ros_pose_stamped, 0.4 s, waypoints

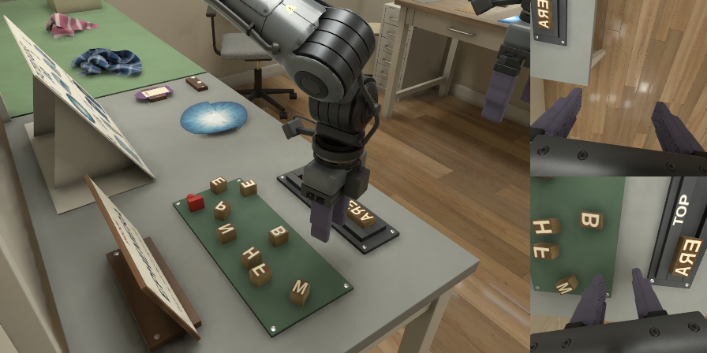R 395 -333 874, 0 0 -100, -31 95 0, 37. L 462 -38 1026, 0 0 -100, 0 100 0, 94. Camera 738 -671 1305, -68 44 -58, 55 84 0
right_pose: {position: {x: 0.3945, y: -0.3328, z: 0.8744}, orientation: {x: 0.155, y: -0.988, z: 0.000, w: 0.001}}
right_gripper: {position: 0.0367}
left_pose: {position: {x: 0.4616, y: -0.0376, z: 1.0255}, orientation: {x: 0.000, y: 1.000, z: 0.000, w: 0.000}}
left_gripper: {position: 0.0940}

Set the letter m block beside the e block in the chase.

right_pose: {position: {x: 0.4414, y: -0.4110, z: 0.8675}, orientation: {x: 0.265, y: -0.964, z: -0.001, w: 0.002}}
left_pose: {position: {x: 0.4618, y: -0.0375, z: 1.0255}, orientation: {x: 0.000, y: 1.000, z: 0.000, w: 0.000}}
